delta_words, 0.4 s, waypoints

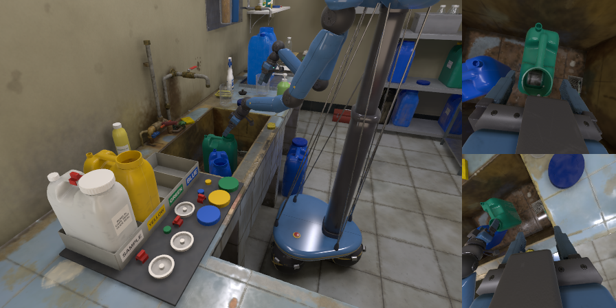R 200 485 1633, -33 93 12, 60 11 79, 60. L -23 716 1406, -50 85 19, 37 1 93, 94. Base. Camera 1039, -1 53 85, 100 1 0

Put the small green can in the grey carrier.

R near 1 tipaway 0 L right 2 down 47 away 1 ccw 1 B500500500
